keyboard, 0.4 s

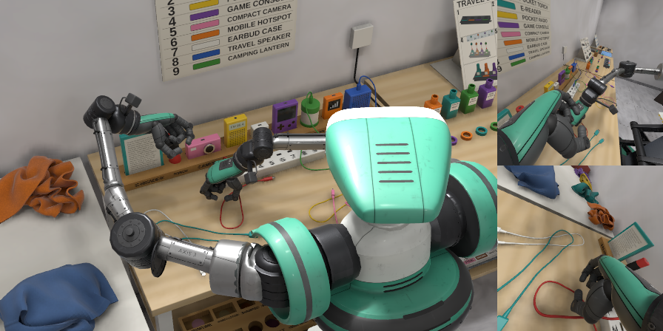R -65 1287 1278, 0 100 0, -99 0 11, 7, tips 18 31 107, 18 62 108, 6 43 74, -10 40 66, -21 39 59. L -141 1062 1220, 63 68 -37, -51 0 -86, 12, tips 17 -28 106, 18 -66 108, 6 -43 75, -10 -40 67, -21 -39 60. Base. Camera 1324, 0 67 74, 100 -1 0

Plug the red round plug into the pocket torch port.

R> a2 f31 w1 L> x1
